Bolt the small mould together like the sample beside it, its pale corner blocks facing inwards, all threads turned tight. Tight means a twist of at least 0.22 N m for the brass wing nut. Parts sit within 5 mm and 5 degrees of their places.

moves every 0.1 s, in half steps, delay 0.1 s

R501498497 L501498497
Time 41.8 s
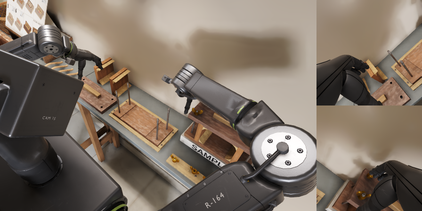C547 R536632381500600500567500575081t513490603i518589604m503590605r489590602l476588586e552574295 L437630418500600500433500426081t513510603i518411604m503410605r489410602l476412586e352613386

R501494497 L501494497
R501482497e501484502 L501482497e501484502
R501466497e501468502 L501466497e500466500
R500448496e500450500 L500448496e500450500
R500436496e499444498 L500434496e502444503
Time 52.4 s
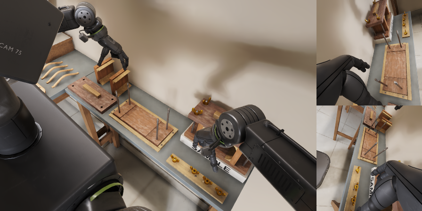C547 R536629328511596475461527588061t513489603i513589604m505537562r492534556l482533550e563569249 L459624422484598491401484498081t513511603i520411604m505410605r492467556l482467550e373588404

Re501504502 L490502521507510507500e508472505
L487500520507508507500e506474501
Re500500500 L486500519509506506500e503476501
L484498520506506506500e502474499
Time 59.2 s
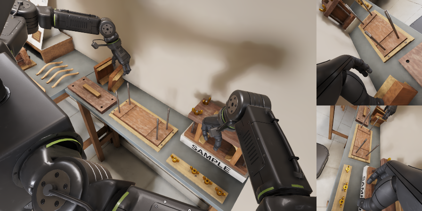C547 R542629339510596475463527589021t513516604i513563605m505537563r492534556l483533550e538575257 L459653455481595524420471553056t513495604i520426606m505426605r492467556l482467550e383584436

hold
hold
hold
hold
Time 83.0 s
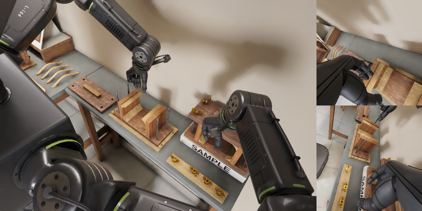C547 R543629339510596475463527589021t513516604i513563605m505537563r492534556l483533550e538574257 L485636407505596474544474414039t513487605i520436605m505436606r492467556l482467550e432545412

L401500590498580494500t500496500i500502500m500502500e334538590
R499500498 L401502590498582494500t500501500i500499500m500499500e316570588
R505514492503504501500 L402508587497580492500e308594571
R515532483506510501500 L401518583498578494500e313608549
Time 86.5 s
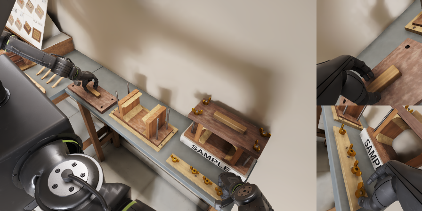C547 R560679323499600500500500600018t513518605i513561605m505537563r492534556l483533550e534591248 L422677446499600500436500423031t513483604i520440605m505439605r492466556l483467550e346589422

Rt500504500i500495500 L498514497t500496500i500505500m500505500
Rt500504500i500495500 L497506499t500496500i500505500m500505500
Rt500504500i500495500 L497502499t500496500i500505500m500505500
Rt500499500i500495500 Lt500498500i501500500m500501500
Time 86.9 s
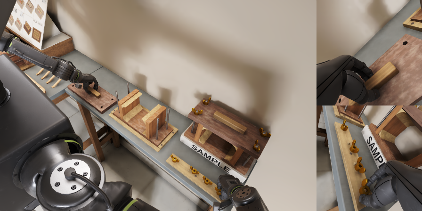C547 R560683323499600500500500600009t513524605i513554606m505537563r492534556l483533550e535592250 L422681446499600500436499423020t513478605i520445606m505445606r492466556l483467550e348591423

Lt500493498i500504499m500504498r500500499l500500499
Rt500506498i500495498m500500499r500500499l500500499 Lt501484495i499508497m500507496r500500497l500500498
Rt501513497i501491497m500500497r500500497l500500498 Lt502478492i498511496m499510495
Rt501517495i502489495 L499496498r500500498l500500498
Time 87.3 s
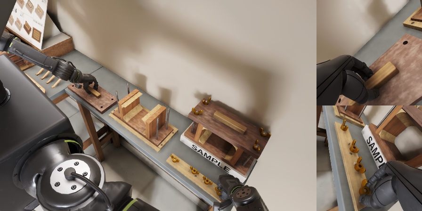C547 R560683323499600500500500600008t513524604i513551605m505537562r492534555l482533550e535592250 L422681446499600500436499423017t513476604i520446605m505446605r492466554l483467549e348591423

Rt501513497i502490497m500500497r500500497l500500498 L499492498i498511496m499511496r500500498l500500498
Rt501507498i501495498m500500497l500500498 L499476498r500500498l500500498
R497494499t501506499i500496499r500500498 L500454500r500500498l500500498
R497482499m500500497r500500498l500500498 L504424500
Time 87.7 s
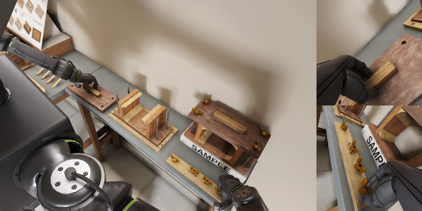C547 R560683323499600500500500600006t512525604i513551605m505537558r492534552l482533547e535592250 L422679446499600500436499423017t513476604i519446605m504447605r492466551l482467546e347591422

R497466499 L513400499t502479492r499500498l500499498
R496444500r500501499l500501499 L522380500
R492428505 L530372502r500500498l500499498
R478418514500498500500 L535370503
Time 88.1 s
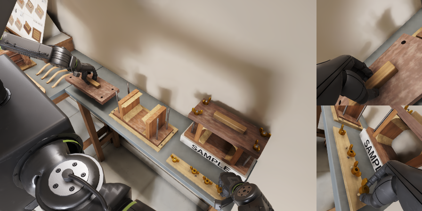C547 R560677323499600500500500600006t513525605i513552605m505537556r492534550l482534545e534591248 L425663446499600500436500423017t513476604i519446605m504447605r491466549l482466544e342589418

R463414524 L537372502
R448420534500496500500t501506498i501494498r500501499l500500499 L544378495t501479492r500499499l500499499
R436428541500496500500t501508498i501492498m500500499 L553390482
R429436546500494500500t501509497i501491497m500500498r500501498l500501498 L569422460
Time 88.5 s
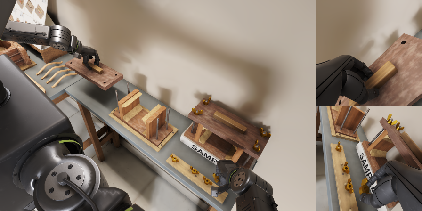C547 R553663328500600500498500600006t513526604i513552605m505537556r492535550l482534545e531589242 L432642447499600500436499423017t513476604i519446605m504447605r492465548l482465543e342587418

R427438549501494502500t501510497i502490497 L586456438
R427440549501494502500t501511496i502489496m500501498r499501498 L596482424r499499499
R427440549501494502500t501513496i502488496 L599492417
R426440548t501512496 L598494415
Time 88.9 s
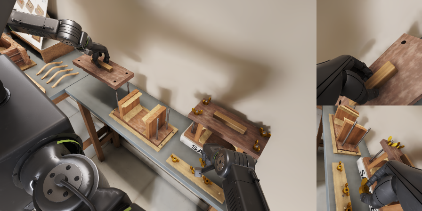C547 R541653336500600500495500600006t513526604i513551605m505538553r491536547l482535543e531587243 L446634437499600500436499423017t513476604i519446605m504447605r491465547l482465543e354582426

R428440547501496502500 L597496414501500497500e639468541
R433444543500496500500 L598496413e650450529
R441450538500494500500 L599496414e656426513
R452464529 L598496415e662412493
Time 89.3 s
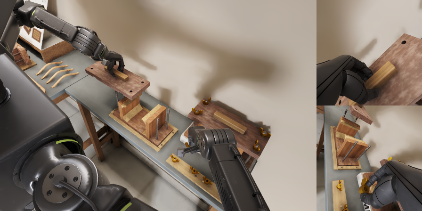C547 R530643345500600500493500600005t513526604i513551605m505538553r491536547l482535543e534585248 L463634422499600500436500423017t513476604i519446605m504447605r491464547l482465543e377576434

R465474520 L596496417e662408471
R480484510t500508498i501492497 L591502420e655420457
Rt500504499i501495498 L583508425e637450454
Rm500499501r500500501 L563514443e603482464
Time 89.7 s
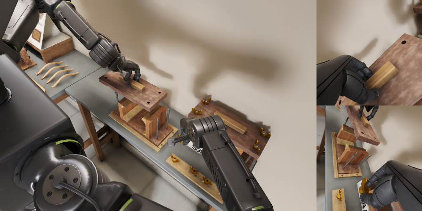C547 R524639348500600500491500600006t513526604i513552605m505538553r491536547l482535543e536584252 L480635408499600500436500423017t513476604i519446605m504447605r491464547l482465543e405562431

Ri501495499m500499502r500499501l501499501 L543516460e569504477
Rr500499501 L522512479e537508488
hold
hold
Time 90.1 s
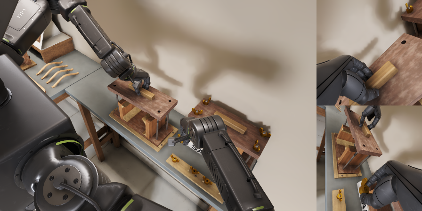C547 R524639348500600500491500600006t513526604i513552605m505537554r491535548l482534544e536584252 L488638402499600500436500423017t513476604i519446605m504447605r491464547l482465543e419560426

R496498498
hold
hold
L497500499503504501500
L494504499505506504500
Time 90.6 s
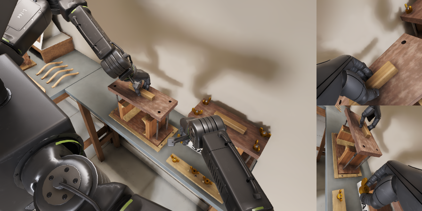C547 R524639348500600500491500600006t513526604i513552605m505537555r491535548l482534544e536584252 L488638402500600500436500423017t513476604i519446605m504447605r491464547l482465543e420560426

L494508499
L496510498
L497510499
L497510499
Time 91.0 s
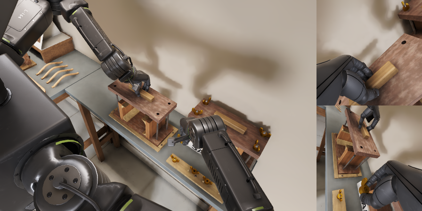C547 R524639348500600500491500600006t513526604i513552605m505537555r491535548l482534544e536584252 L488640402498600502434500425017t513476604i519446605m504447605r491464547l482465543e421561426

L497508499
L497508499
L497510499t500479492
L497510499
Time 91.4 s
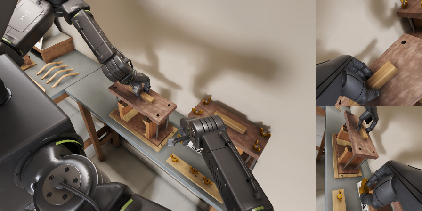C547 R524639348500600500491500600006t513526604i513552605m505537555r491535548l482534544e536584252 L488642402498600502434500425017t513476604i519446605m504447605r491464547l482465543e422562426

L497510499
L496508500
L496508500
L496510500
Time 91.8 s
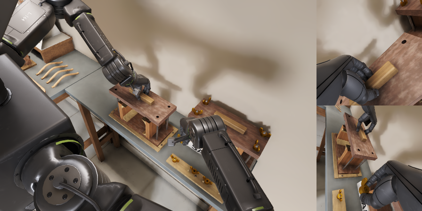C547 R524639348500600500491500600006t513526604i513552605m505537555r491535548l482534544e536584252 L488644402498600502434500425017t512476604i519447605m504447605r491464547l482465543e422564426

L497510499
L497510499
L497508499
L497508499
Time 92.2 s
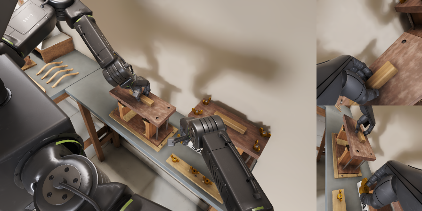C547 R524639348500600500491500600006t513526604i513552605m505537555r491535548l482534544e536584252 L488646402498600502434500425017t512476604i519447605m504447605r491464547l482465543e423565427

L496510498e506504498
L496510498e506506498
L497510499e506506498
L497508499e504508500
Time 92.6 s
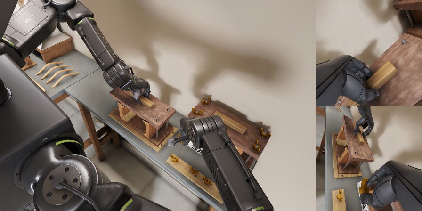C547 R524639348500600500491500600006t513526604i513552605m505537555r491535548l482534544e536584252 L488649402498600502434500425017t512476604i519447605m504447605r491464547l482465543e424567426

L497508499e504508500
L496508500e503510501
L496506500e501508502
Le502502499
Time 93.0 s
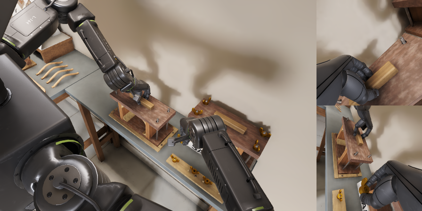C547 R524639348500600500491500600006t513526604i513552605m505537555r491535548l482534544e536584252 L488651402498600502434500425017t512476604i519447605m504447605r491464547l482465543e425568427

hold
hold
hold
L497494499
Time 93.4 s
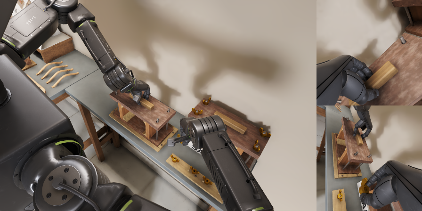C547 R524639348500600500491500600006t513526604i513552605m505537555r491535548l482534544e536584252 L488651402498600502434500425017t512476604i519447605m504447605r491464547l482465543e425568426

hold
hold
L497496499
L497494499
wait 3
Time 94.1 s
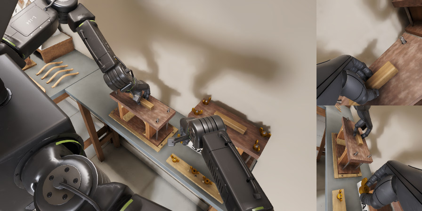C547 R524639348500600500491500600006t513526604i513552605m505537555r491535548l482534544e536584252 L488651402498600502434500425017t512476604i519447605m504447605r491464547l482465543e425568426

Lt502480493i499511497
L497502499t501490498i499505499m500505498
L497504499t500501500i499500500m500500501
Li500499500m500499500
Lt500501500i500498500m500498500
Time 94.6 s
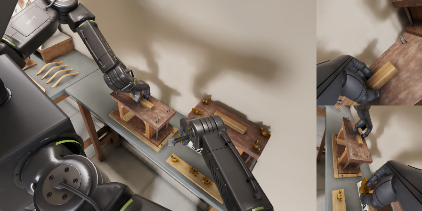C547 R524639348500600500491500600006t513526604i513552605m505537555r491535548l482534544e536584252 L488651402498600502434500425018t512477604i519446605m504446606r491464547l482465543e425568427

Lt500501499i500498499m500498499
Lt500503500i500497500m500497500
Lt500509500i501490500m500491500r500502502l500501501
Lt500511500i501487500m501491500r500501505l501502504
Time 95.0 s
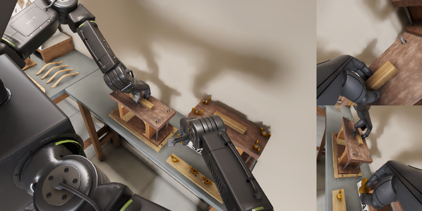C547 R524639348500600500491500600006t513526604i513552605m505537555r491535548l482534544e536584252 L488651402498600502434500425024t512479604i519443605m504443605r491464547l482465543e425568427

Lt500511500i501487500m501492500l500501503
Lt500504500i500492500m501497500r500500503l501501504
Lt500499501l500501503
Lm500499500r500500502l501501503
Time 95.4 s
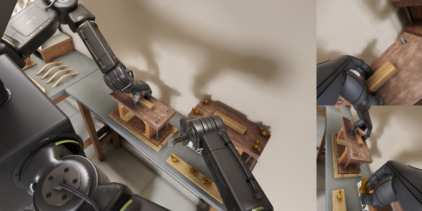C547 R524639348500600500491500600006t513526604i513552605m505537555r491535548l482534544e536584252 L488651402498600502434500425045t512490604i520429605m505435605r491466552l482467547e425568427

Lm500500499r500500504
Lt501493499i500503500m500503499r500500502
L498488501t501487498i500507500m500506499r500500499l500499499
Rt502505499i501494498m500500501r500500501l500500501 L497470502t502481497i499510500m500508499l500500498
R490498511500502500500 L492444505500502500500t500504500i500503500m500497501r500500501l500500501
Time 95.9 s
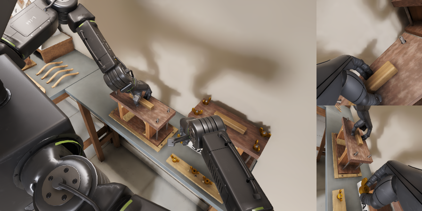C547 R524639348500600500491500600006t513526604i513552605m505537555r491535548l482534544e536584252 L488651402498600502434500425036t513483604i520432605m505437604r491466554l482467549e425568427

R479496526500508500500 L482422512500506500500e453448504
R462496551500516500500 L463422531497516502500t499511501e416446514
R444498576500524500500 L441438557493532504500t500504500
R433498596500528500500 L421462577491542508500t500501500
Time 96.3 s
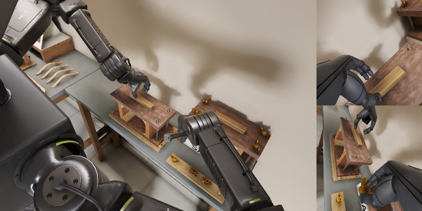C547 R522638352500600500495500600006t514525604i514551605m505537555r491535549l482534545e538583256 L486640404497600502432500427038t513486604i520435605m505435605r491466555l482467550e417561427

R425496608500532500500t499506499 L412478585489548509500e329522530
R424496611500534500500t499508498i500493498m500500499r500500499l500500499 L409486587490548511500e330548521
R423496609502536499500t500509498i501491498r500501498l500501499 L410488586492548510500e345556507
R425496608502536499500t501510497i502490497m500501498 L410488586493548512500e359558496
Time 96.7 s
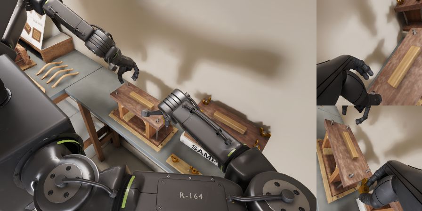C547 R511638369499600499513501599006t513525604i513551605m505537555r491535549l482534545e544581281 L472635417492600498415492447040t513487604i520435605m505434605r491466555l482467550e389562433

R425496608503534501500t501511497i502488496l500501499 L409488585495548510500e383550485
R423496609503534501500t501513496i502487495e454484665 L409488585496548512500e403546482
R425496608501534502500m500500499r500500499e436458663 L411488584496548512500e427532478
R425496608500536500500i502488496e416432654 L414488581497548514500
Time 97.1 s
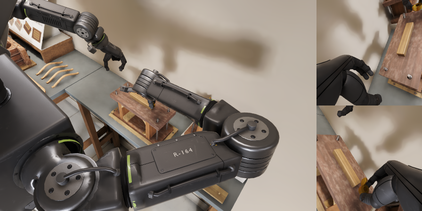C547 R498638388499600500533501594006t513526604i513551605m505538553r491536548l481535543e541581310 L456633432486599497405485473040t513487604i520435605m505434605r491466555l482467550e367571431

R426496607500536500500e401444645 L418490576499546513500
R428496606502536499500e391452630 L431490563499540510500
R428496606502534499500e388476615 L449492547500530507500
R431496604502534499500e396520600 L470494527500518507500
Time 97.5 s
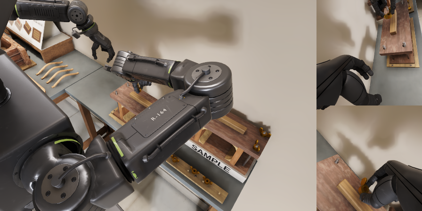C547 R485638407499600499552501586005t513526604i514551605m505538553r491536547l481535543e525571336 L442631446479598500402479499040t513487604i520435605m505434605r491466555l482467550e358575428

R435502599502534499500e400552588
R449514576501526502500e422564564
R470528546501516502500e451564539 L501498497
R486528519e479550516
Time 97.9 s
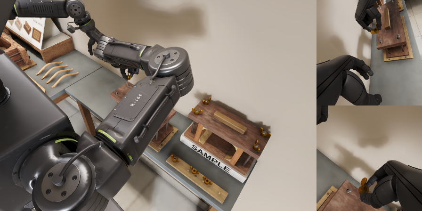C547 R473638425499600500567501574005t513526604i514551605m505538553r491536547l481535543e508576352 L438631450476597501403476507040t513487604i520435605m505434605r491466555l482467550e357575428

R498518504502502499500e491534508
Rt501508498i501492497e498514501
Rt500504499i500495498m500500501
Rr500500501l501499501
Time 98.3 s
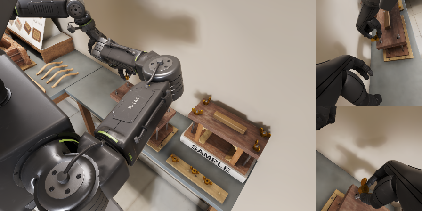C547 R471642428499600500569501572006t513526604i514551605m505538553r491536547l481535543e505582354 L438631450476597501403476507040t513487604i520435605m505434605r491466555l482467550e357575428

Rm500500502
Ri501495499r500499502
R502498496
R504498495 L501498494
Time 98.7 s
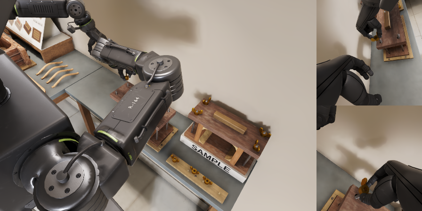C547 R471642428499600500569500572006t513525604i513551605m505538554r491536548l482534544e505583354 L438631450476597501403476507040t513487604i520435605m505434605r491466555l482467550e357575428

hold
hold
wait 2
R501500494501500502500
R502504492504500502500
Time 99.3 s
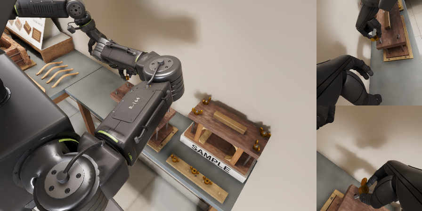C547 R472642427499600500569500572007t513525604i513552605m505538555r492535549l482534544e506583354 L438631450476597501403476507040t513487604i520435605m505434605r491466555l482467550e357575428

R503508491505500504500
R503508491505502504500
R505508492505502504500
R502508492
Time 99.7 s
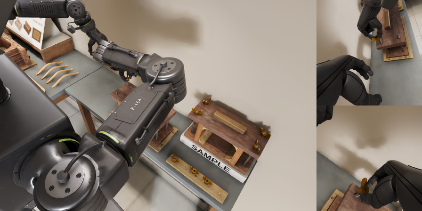C547 R472643427497600502569500572007t513525604i513552605m505538555r492535549l482534544e507583353 L438631450476597501403476507040t513487604i520435605m505434605r491466555l482467550e357575428

R502510492504500502500
R501510494
R502508496e503522498 Le503498501
R501508497e500530500
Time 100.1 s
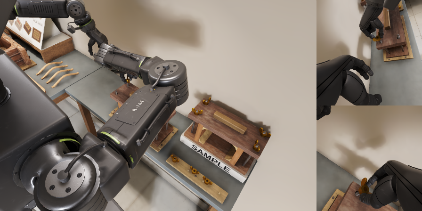C547 R473645426496600504570500572007t513525604i513552605m505538555r492535549l482534544e509585352 L438631450476597501403476507040t513487604i520435605m505434605r491466555l482467550e357575428

R501506497
R499506498
R501506497
R500506496
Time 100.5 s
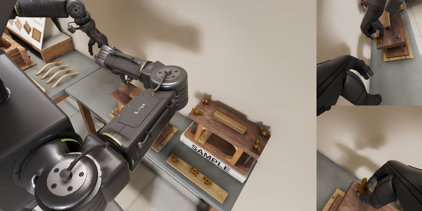C547 R473647426496600504570500572006t513525604i513552605m505538555r492535549l482534544e509588352 L438631450476597501403476507040t513487604i520435605m505434605r491466555l482467550e357575427

R501510497
R501510497
R501512497
R501512497
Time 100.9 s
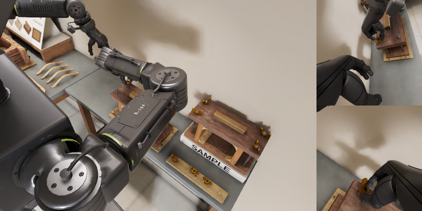C547 R473648426496600504570500572007t513525604i513551605m505538555r492535549l482534544e509589352 L438631450476597501403476507040t513487604i520435605m505434605r491466555l482467550e357575427

R501510497
hold
Rt501507498i500495498
hold
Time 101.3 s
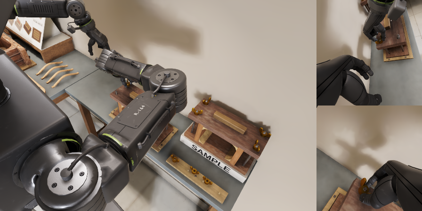C547 R473650426496600504570500572006t513525604i513550605m505538555r492535549l482534544e509591352 L438631450476597501403476507040t513487604i520435605m505434605r491466555l482467550e358575428

Rt501506499i501496499 L501498497
hold
Rt500503500i500498500
Rt500500499i499500500
Rt500499500i500501500
Rt500498500i500502500
Rt500498500i500502500
Rt500497500i499504500
Rt500493500i499508500m500500502r500500502l500499502
Rt500495500i500508500m500501503r500500503l500499503
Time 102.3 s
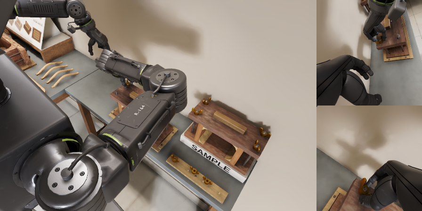C547 R473650426496600504570500572013t512521605i513555605m505538555r492535549l482534544e509591352 L438631450476597501403476507040t513487604i520435605m505434605r491466555l482467550e358575428

Rt500496500i500506500m500499505r500500503
Rm500499504r500500503l500500502
Rm500499504
Rr500500502l500500501
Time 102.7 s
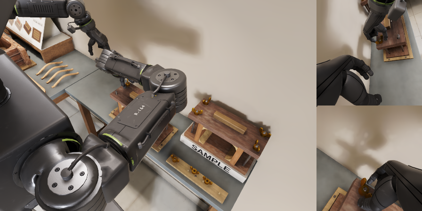C547 R473650426496600504570500572021t512516605i513562605m506537560r492535553l482533548e509591352 L438631450476597501403476507040t513487604i520435605m505434605r491466555l482467550e358575428

Rl500500501
R500496496l501500501
R500484496r500499501l501500501
R501466497
R509446485500498500500l500500501e516466492
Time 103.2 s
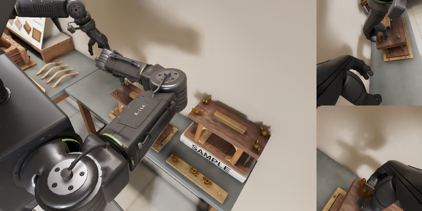C547 R473650426496600504570500572021t512516605i513562605m506537562r492534555l482533549e509590352 L438631450476597501403476507040t513487604i520435605m505434605r491466555l482467550e358575428

R527436464500494500500e539444472
R548444438500488500500e563424450
R569464415499484498500e573410432
R581484400499482498500e574408416
